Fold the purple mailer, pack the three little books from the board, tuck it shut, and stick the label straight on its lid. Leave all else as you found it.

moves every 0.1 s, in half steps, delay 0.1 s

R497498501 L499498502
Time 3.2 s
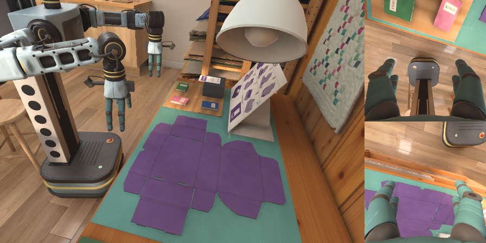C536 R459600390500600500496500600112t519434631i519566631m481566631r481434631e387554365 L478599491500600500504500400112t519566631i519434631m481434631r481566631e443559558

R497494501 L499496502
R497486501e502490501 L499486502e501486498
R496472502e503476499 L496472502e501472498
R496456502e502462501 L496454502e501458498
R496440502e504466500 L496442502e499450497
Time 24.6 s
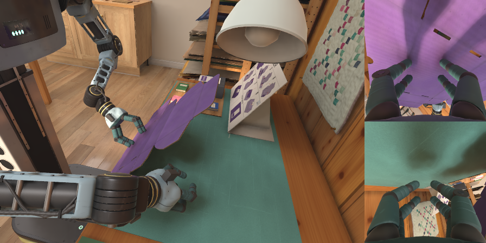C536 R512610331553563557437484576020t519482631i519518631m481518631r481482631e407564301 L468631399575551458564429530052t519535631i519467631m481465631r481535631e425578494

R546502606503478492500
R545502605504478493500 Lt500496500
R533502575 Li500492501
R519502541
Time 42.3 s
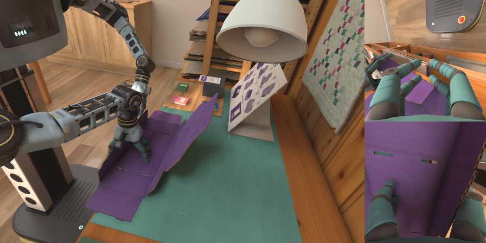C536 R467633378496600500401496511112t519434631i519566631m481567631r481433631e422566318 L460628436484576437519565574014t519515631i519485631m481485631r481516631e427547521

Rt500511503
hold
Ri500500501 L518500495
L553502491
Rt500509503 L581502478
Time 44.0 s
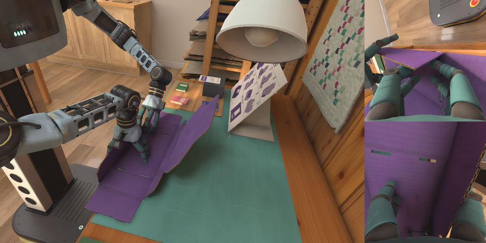C536 R466632378497600501401497512112t519436632i519567631m481567632r481437632e422566317 L476629409477577441528564572013t519515631i519486630m481483631r481516631e441567498

Rt499504501r500506502 Li500492503m500501500
Rr500505502 Li500491503
Rt499504501 Li500490503
Ri500496502r500504502 L497502501i500490503
Rt499503501r500504501 L503502507500496500500i500489503
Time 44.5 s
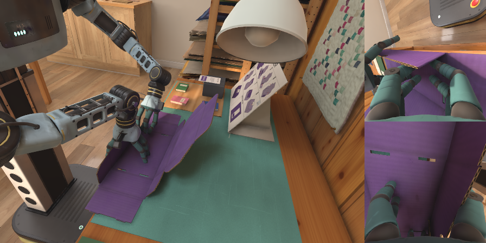C536 R465632378497600501401497512112t518436632i519567630m481567631r481437632e422566317 L475628408476577441529564571012t519515631i519487630m481484631r481516631e441567498

Rr500503501 L514500526500492500500
Rt500502501 L529498552498486499500
L537492583498482499500
Rr500502501 L535486608500482500500i500499500
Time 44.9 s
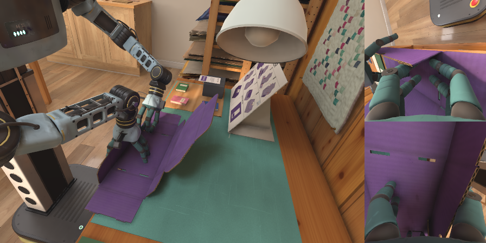C536 R465632378496600501401496512112t518436631i519565632m481567631r481436632e422566317 L477628411478577440526564572021t519515631i519478633m481484631r481516631e440566500

Rt500502501 L526484600500486500500i500502499
Rr500502501 L514488564i500506498
Ri500499500r500502501 Li500507498
Rt499502501i500501500r500501501
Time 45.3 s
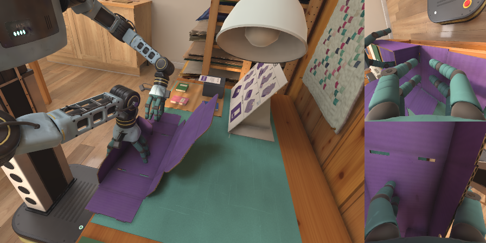C536 R465632378496600501401496512112t519435631i519564632m481567631r481436632e422566317 L482626428484576438520565574020t519515631i519479633m481484631r481516631e436560509

Rt499501501
Rr500501500
hold
Rt500501500r500500499
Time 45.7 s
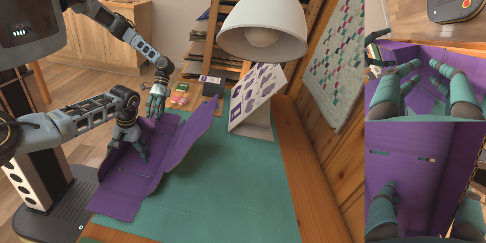C536 R465632378496600501401496512112t518434632i519566632m481567632r481435632e422566317 L482626428484576438520565574015t519515631i519484631m481484631r481516631e436560509

Ri500500499 L503502499
Le504494500
hold
L500500500
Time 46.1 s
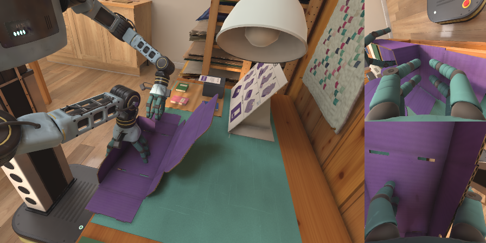C536 R465632378496600501401496512112t519434631i519566631m481567632r481435631e422566318 L482626428484576438520565574015t519515631i519484631m481484631r481516631e436560509

Rr500499500
hold
Ri500500501r500499501 L502498501502502497500t500503500i500498500m500498500r500502500
L516486512505518482500
